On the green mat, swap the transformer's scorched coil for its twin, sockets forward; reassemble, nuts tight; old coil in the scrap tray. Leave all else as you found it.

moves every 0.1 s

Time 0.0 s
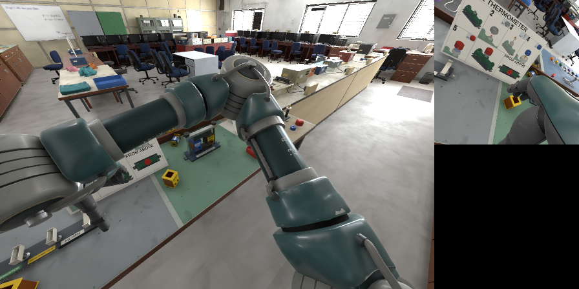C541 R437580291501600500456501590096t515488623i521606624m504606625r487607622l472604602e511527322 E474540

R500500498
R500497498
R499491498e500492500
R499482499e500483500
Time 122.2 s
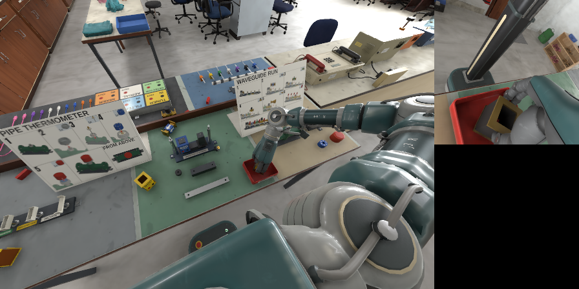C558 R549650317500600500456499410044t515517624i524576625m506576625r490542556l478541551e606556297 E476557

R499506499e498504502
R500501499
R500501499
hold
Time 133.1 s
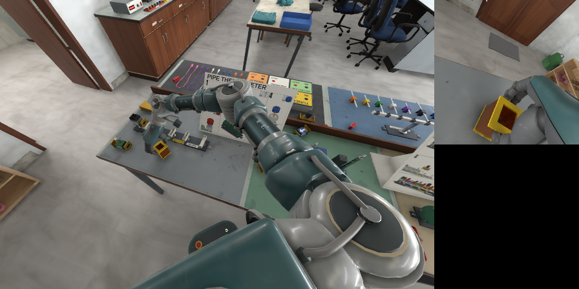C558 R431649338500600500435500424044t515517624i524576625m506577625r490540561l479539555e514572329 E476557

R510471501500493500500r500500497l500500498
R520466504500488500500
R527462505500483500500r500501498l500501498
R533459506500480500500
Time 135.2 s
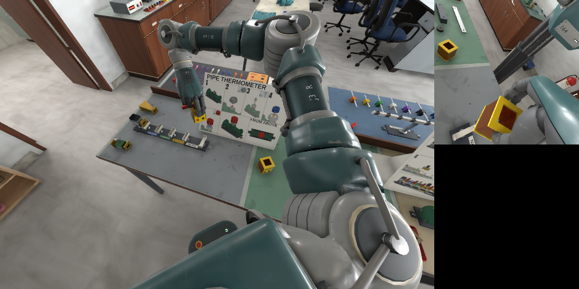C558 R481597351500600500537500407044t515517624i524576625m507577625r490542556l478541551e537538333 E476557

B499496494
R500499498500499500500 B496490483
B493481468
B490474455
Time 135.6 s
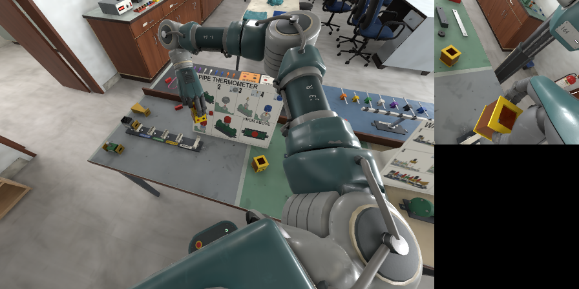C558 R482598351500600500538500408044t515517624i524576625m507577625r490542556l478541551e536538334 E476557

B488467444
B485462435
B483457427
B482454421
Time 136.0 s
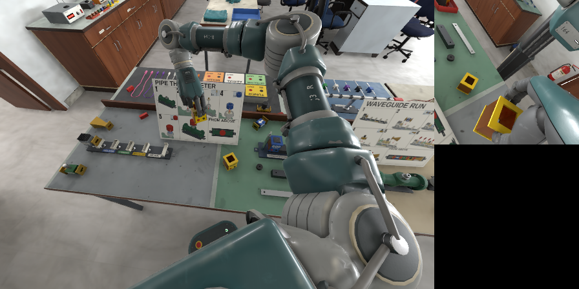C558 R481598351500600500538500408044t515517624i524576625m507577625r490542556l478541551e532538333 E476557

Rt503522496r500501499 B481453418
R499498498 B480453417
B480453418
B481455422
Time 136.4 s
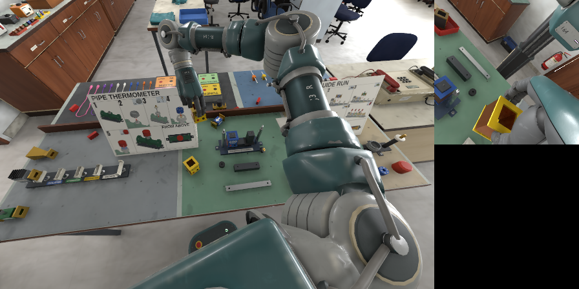C558 R481597350500600500538500408044t516517624i524576625m507576625r490543556l478541551e531538333 E476557

B483458427
B485463435
B488468444
B491475456
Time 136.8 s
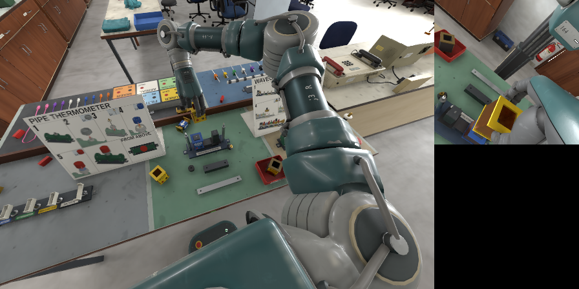C558 R480597351500600500538500408044t516517624i524576625m507576625r490543556l478541551e532538333 E476557

Rt500522495 B493481468
B496489481
hold
hold
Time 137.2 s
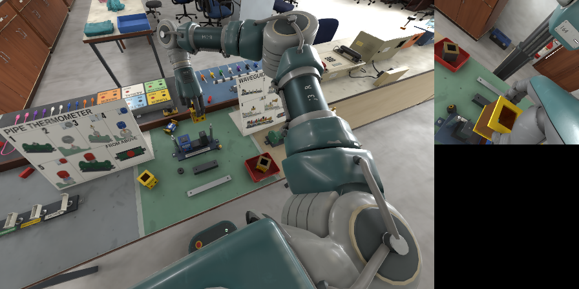C558 R480597351500600500538500408044t515517624i524576625m507577625r490543556l478541551e535538333 E476557

hold
hold
hold
hold
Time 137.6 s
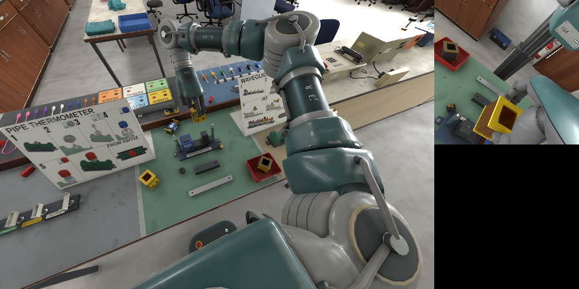C558 R481598351500600500538500408044t515517624i524576625m507577625r490543556l478541551e537538333 E476557

hold
hold
hold
R501507498
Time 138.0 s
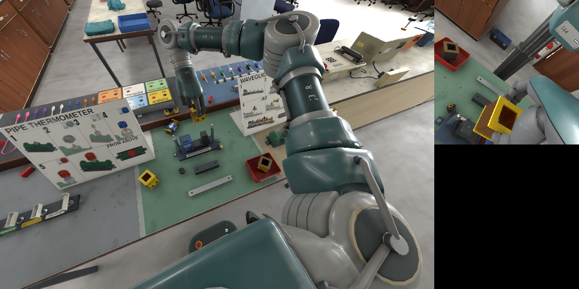C558 R481598351500600500538500408044t515517624i524576625m507577625r490543556l478541551e537538333 E476557

R504517499500501500500
R507529499
R508534500500501500500
R505536499
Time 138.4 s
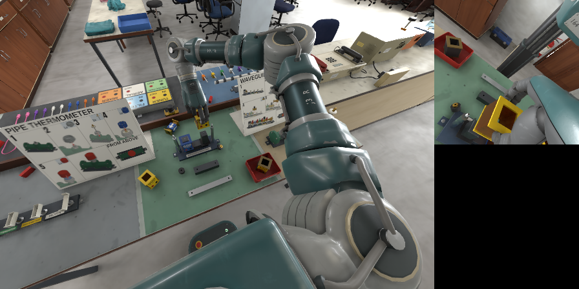C558 R483610351500600499537499407044t515517624i524576625m507577625r490543556l478541551e538543334 E476557

R501534498501501500500
R499528497
R499522498
R500515499
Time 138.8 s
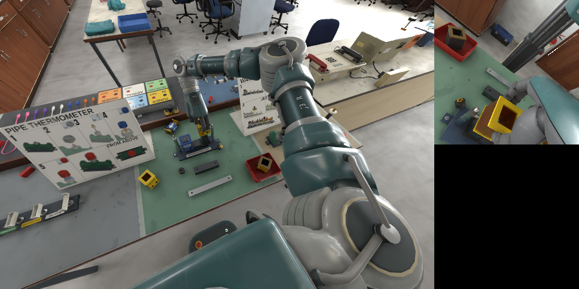C558 R483621351500600500536500407044t515517624i524576625m507577625r490543556l478541551e538549334 E476557

R500511499
R500505499
R499501498
hold
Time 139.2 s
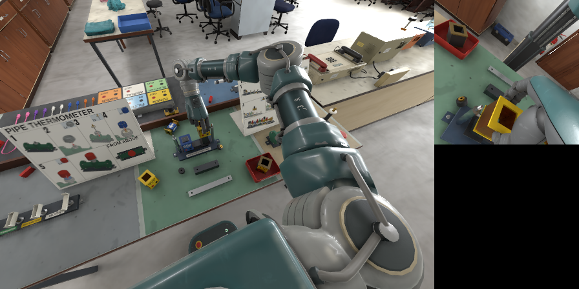C558 R483624351500600500536500407044t515517624i524576625m507577625r490543556l478541551e537551334 E476557

hold
hold
R500501499
R500504499500499500500
R500507498
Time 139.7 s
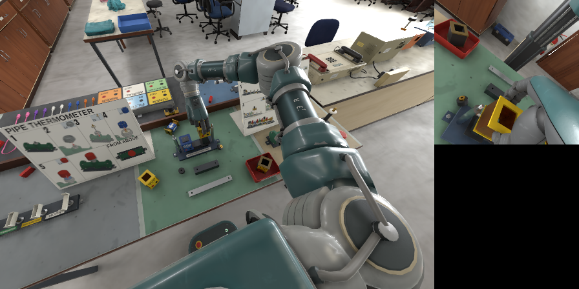C558 R483625351500600500537500407044t515517624i524576625m507577625r490543556l478541551e537552334 E476557

R500507498
R500507498
R499508498
R499512498
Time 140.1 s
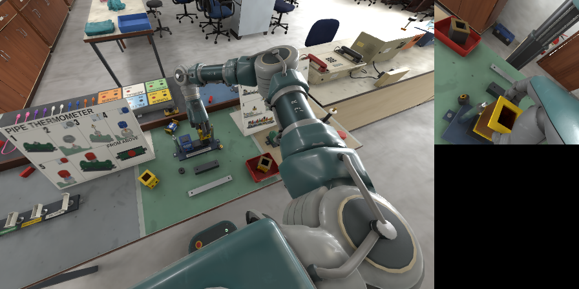C558 R483629351500600500537500407044t515517624i524576625m507577625r490543556l478541551e536554334 E476557

R499516499
R500519499
R500519498
R500518498
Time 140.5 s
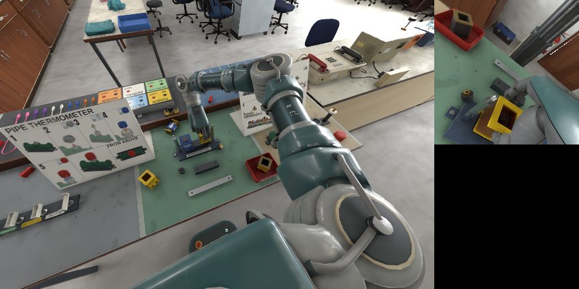C558 R484637351500600500537500407044t515517624i524576625m507577625r490543556l478541551e535558334 E476557

R499515498
R500512498
R500509499
R500504499t502522496i500489499m499489498
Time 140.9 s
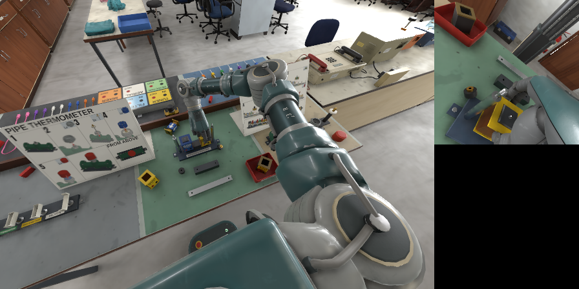C558 R484642351500600500537500407044t515517624i524576625m507577625r490543556l478541551e534561334 E476557

hold
hold
hold
Rt502517497i499492499m499492498
Rt501506499i500497499m500497499
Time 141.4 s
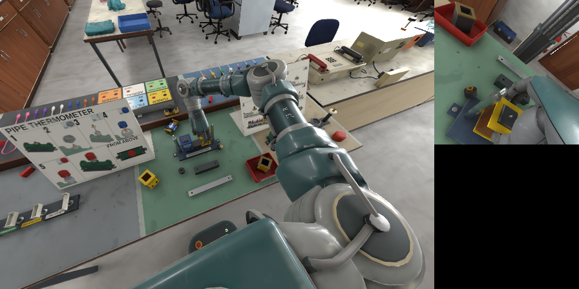C558 R483642351500600500537500407045t515517624i524576626m506576626r490543556l478541551e533561334 E476557

R500499498t500499500i500501500m500501500
R500497498t500499500i500501500
R500488498t500499500i500502500m500502500
R499478498t500499500i500503500m500503500e502485501
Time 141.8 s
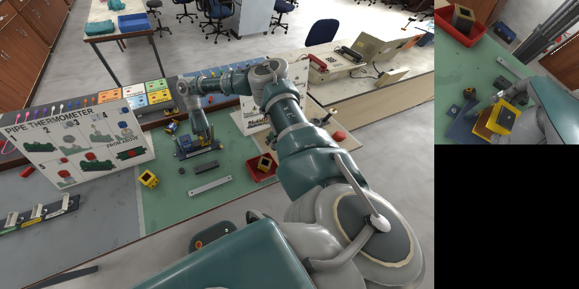C558 R484639351500600500537500407050t515513625i525578625m506578626r490543556l478541551e534560334 E476557

R500470495t500496500i500506500m500506500r500499501l500499501
R500469488t500493500i500507500m500507500r500499502l501498503
R502476474t500495500i499505500r500498506l501498505
R502485460t500498500r500499504
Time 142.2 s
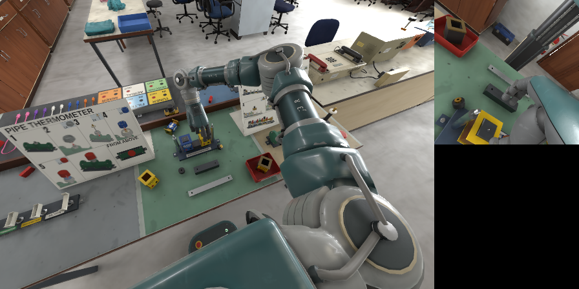C558 R484628345500600500537500407062t515508625i524585626m506585626r490541560l479539555e539553335 E476557

R504499450r500497504
R503510448500501500500r500498503l500500502
R503523452r500499503
R503532458l500500502
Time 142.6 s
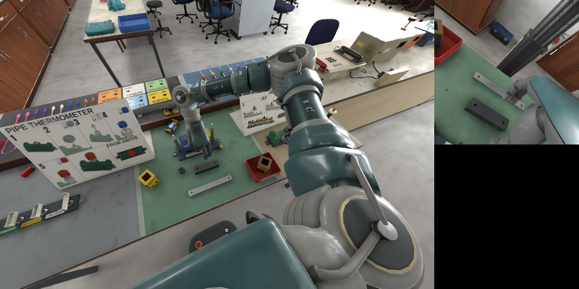C558 R486634326500600501536501407062t515508625i524585626m506586626r490539564l478539557e545553334 E476557

R502537469r500500502
R501536479r500501502l501500502
R500531489
R500524495
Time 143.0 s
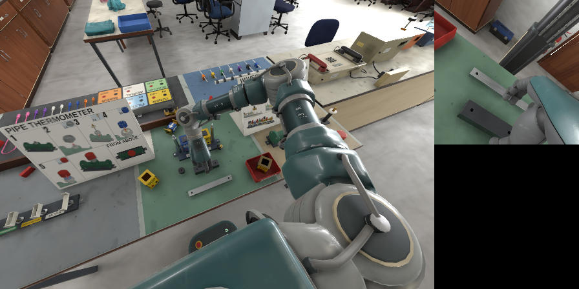C558 R486647318500600500536500407062t515508625i524585626m506586626r490540566l479539559e544561334 E476557

R500513498
hold
hold
hold
R499507500t500502500i500498500m500497500
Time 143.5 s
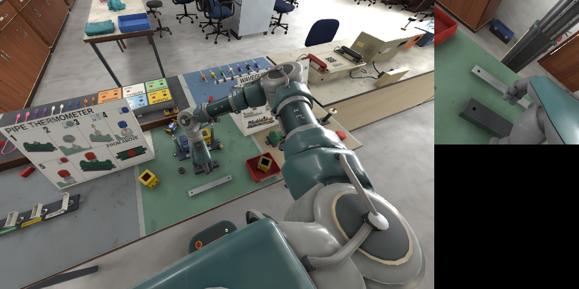C558 R486650318500600500536500407062t515508625i524585626m506586626r490540566l479539559e544563334 E476557

R499515500t500505500i500495500m500495500
R499519499m500495500e494510499
R500517499t500504500i500495500m500495500e494509499
R500514499t500504500i500496500m500496500e496507499
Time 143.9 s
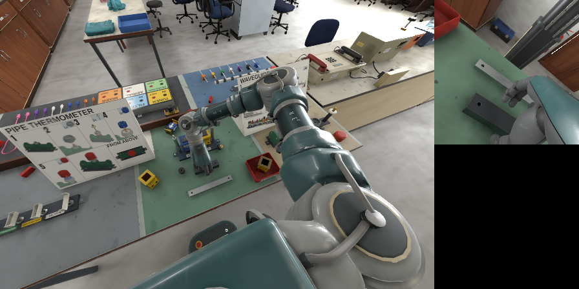C558 R486656318500600500536500407052t515513625i524580626m506580626r490540566l479539559e542566333 E476557

R500511498t500501500i500499500m500499500e497507499
R499506498t500506499i500497499m500496499r500500499l500500499e496503500
Rt500501500i500499500m500499500r500500501l500500501
Rt500505500i500497500m500497500r500500499l500500499
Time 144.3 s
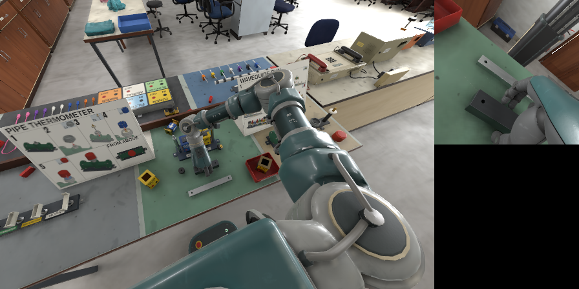C558 R486659318500600500536500407044t515517624i523577625m506576625r490540566l479539559e541567333 E476557

Rt500499500i500501500m500501500r500500501l500500501
hold
Rt500504500i500495500m500495500
R500500499i500496500m500495500
Ri500496500m500495500
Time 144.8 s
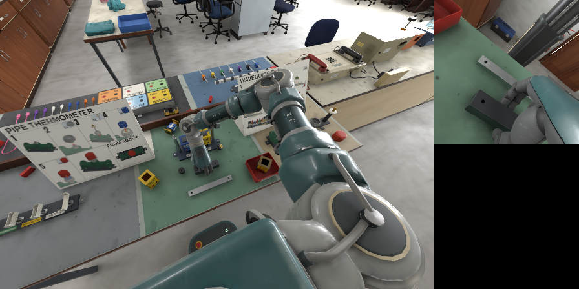C558 R486659318500600500536500407037t516521624i523573625m506572625r490540567l479539560e541567333 E476557

Rt500504500i500496500m500495500r500500499
Rt499504500i500496500m500495500
Ri500496500m500495500
Rt500504500i500496500m500499500
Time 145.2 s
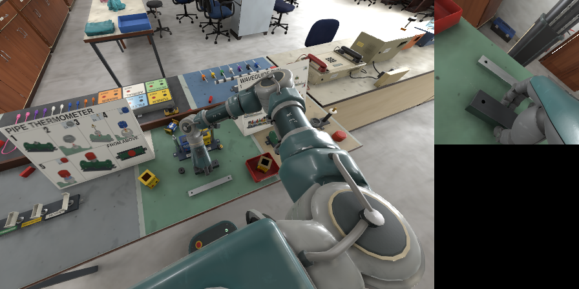C558 R486659318500600500536500407028t515525624i524568625m506568626r490540566l479539560e541567333 E476557

Rt500504500i500496500
Rt500501500i500501500m500499500
Rt501511497i499495499m500493498r500500499l500500499
Rt502522493i499489497m500487495r500500497l501500497
Rt503530488i498484495m500484493
Rt503529489r500500497l501501497
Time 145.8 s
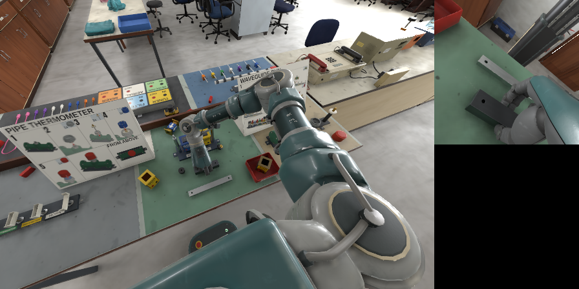C558 R486660318500600500536500407024t515528624i523567625m507567625r490540563l479539557e541567333 E476557

Rt503529489i498485495m499484493r500500497l501500497
hold
Rr500500497l500500498
hold
Rm499484494r500501498l501499500
hold
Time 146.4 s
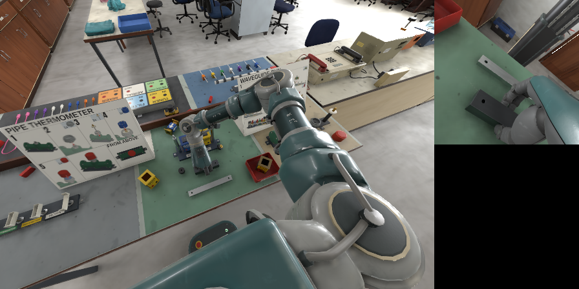C558 R486660318500600500536500407024t515528624i523567625m506567625r491540559l480539554e541567333 E476557

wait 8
R500493499
R500486499
R499477500
R497470501
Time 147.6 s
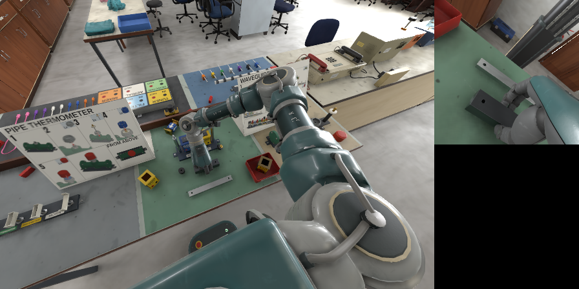C558 R487656318500600500536500407024t515528624i523567625m506567626r491540559l480539554e542565333 E476557

R494460507
R492456513
R489456520
R488459523
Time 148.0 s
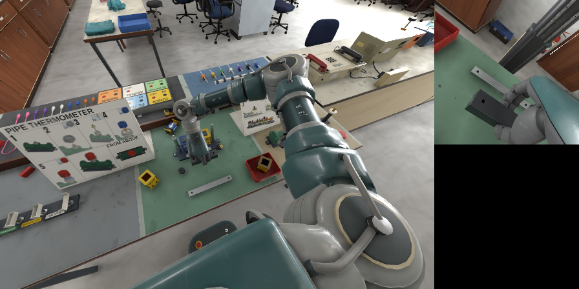C558 R484640324500600500536500407024t515528624i523567625m506567626r491540559l480539554e543557334 E476557

R486461526
R486464528
R485469531
R484474533
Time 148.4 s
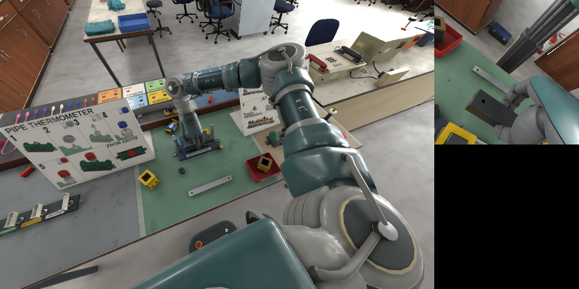C558 R478627335500600500536500407024t515528624i523567625m506567626r491540559l480539554e538552334 E476557

R484485530
R487497526
R491509517
R496514508
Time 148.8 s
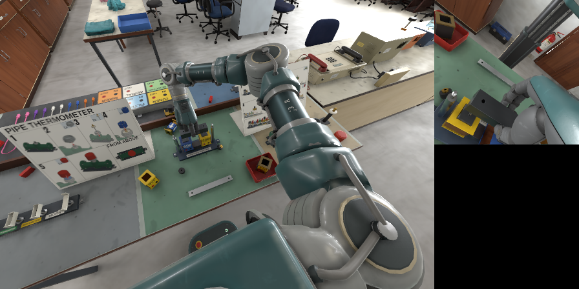C558 R473625346500600500536500407024t515528624i523567625m506567626r491540559l480539554e530553334 E476557

R498510501
R500502499500500500500
hold
hold
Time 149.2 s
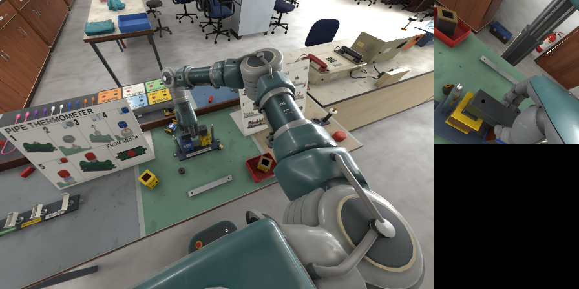C558 R473628347500600499536500407024t515528624i523567625m506567626r491540559l480539554e528555334 E476557

hold
R499500498501499500500
R498503497501498500500
R499505497
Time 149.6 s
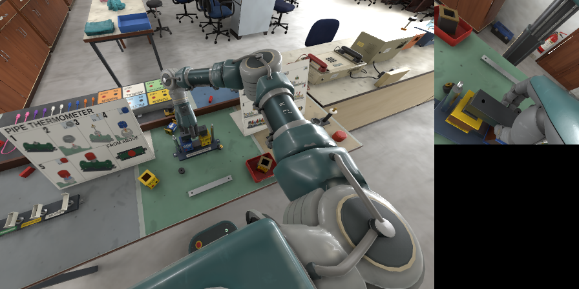C558 R472630347500600500538500407024t515528624i523567625m506567626r491540559l480539554e528555334 E476557

R499505498
R500505498
R500505498
R500502498
